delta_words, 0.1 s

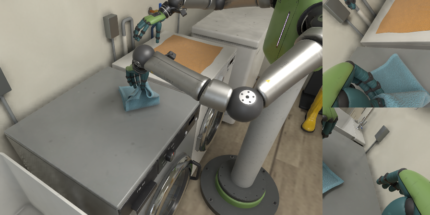R -59 447 1038, -29 94 -15, -78 -33 -53, 96, tips 15 -12 123, 21 106 124, 4 106 125, -13 107 122, -28 102 103. L -72 519 751, -1 100 5, 33 5 -94, 0, tips 16 -43 124, 22 -59 126, 5 -58 125, -13 -51 122, -28 -53 109. Camera 634, 1 65 76, 100 -1 0

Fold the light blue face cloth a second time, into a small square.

R away 1 tipaway 0t500500500i500500500m500500500r500500500 L left 18 down 9 away 44 tipnear 4 tipright 1 close 1t504464477i498524489m500512495r500500500l500500500
